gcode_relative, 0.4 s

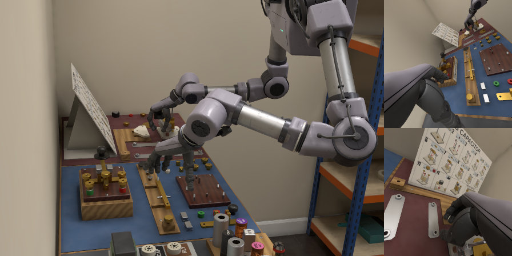R 429 -388 71, 5 -2 -100, 94 -34 5, 23, tips 15 28 124, 22 66 125, 5 66 125, -11 40 66, -27 38 60. L 369 289 189, 3 -4 -100, -64 77 -5, 96, tips 15 12 123, 26 -105 124, 5 -106 125, -16 -106 122, -40 -102 103. Base. Camera 390 1381 721, -5 -94 -34, -100 3 5

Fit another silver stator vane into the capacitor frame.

T1 G91 G1 X-0.4 Y0.2 Z-13.8 A0.0 B0.0 C0.0 S22.7
